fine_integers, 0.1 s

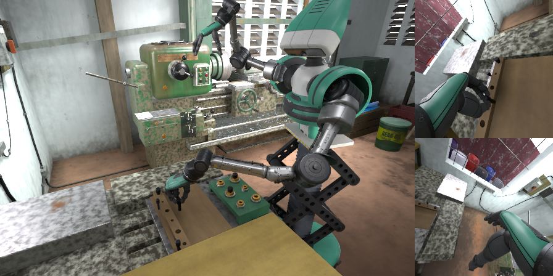R 456 -202 586, 0 0 -100, 100 0 0, 96, tips 15 -12 123, 21 106 124, 4 106 125, -13 107 122, -28 104 102. L 615 244 109, 0 1 -100, -90 44 0, 9, tips 15 -34 124, 24 -57 125, 5 -58 125, -10 -41 56, -22 -41 51. Base. Camera 581 959 683, -9 -90 -42, -99 10 -1
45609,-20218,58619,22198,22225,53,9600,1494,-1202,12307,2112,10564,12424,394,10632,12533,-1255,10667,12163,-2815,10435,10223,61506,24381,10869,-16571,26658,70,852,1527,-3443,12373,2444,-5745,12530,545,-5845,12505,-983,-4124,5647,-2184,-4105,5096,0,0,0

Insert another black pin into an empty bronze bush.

45561,-20245,58633,22195,22220,61,9600,1492,-1200,12307,2113,10562,12425,393,10631,12533,-1256,10665,12164,-2816,10434,10224,57715,21141,11630,-15986,27014,71,0,1794,-5365,11645,2141,-4742,12201,533,-4895,12081,-986,-4316,5574,-2150,-4108,5077,4,-1,-2
